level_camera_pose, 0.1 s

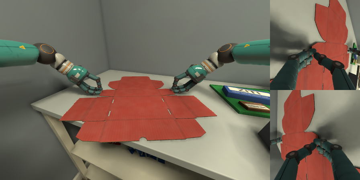R 210 212 426, -62 74 24, 77 64 2, 0, tips 0 -5 144, 12 4 146, -12 11 149. L -184 212 413, 61 74 28, 77 -64 4, 0, tips 0 5 144, 12 -5 146, -12 -13 149. Base. Head 0 28. Camera 1063, 0 47 88, 100 0 0
R553553356438574524577564502000t500500500i500500500m500500500 L454553353561574528577436504000t500500500i500500500m500500500 B500500500 E500500

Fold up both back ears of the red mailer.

R551550356430567525570571502000i500500499m500492497 L456550353568568528570428504000t500497499i500503499m500511496
